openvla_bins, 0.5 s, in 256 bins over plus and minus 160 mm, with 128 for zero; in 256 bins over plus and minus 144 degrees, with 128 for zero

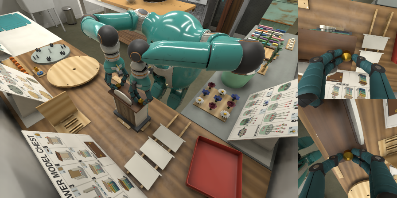R -148 -70 669, -1 66 75, -85 39 -36, 21, tips 0 -19 145, 12 18 147, -12 19 147. L -34 5 606, -1 65 76, 81 45 -37, 22, tips 0 19 146, 12 -20 147, -12 -18 147. Base. Camera 668, 1 -65 -76

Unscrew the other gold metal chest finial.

128 126 125 128 135 136 49 128 127 128 128 129 128 128 128 128 128 125 125 128 135 136 52 128 128 128 128 129 128 128 128 128 128 128 128
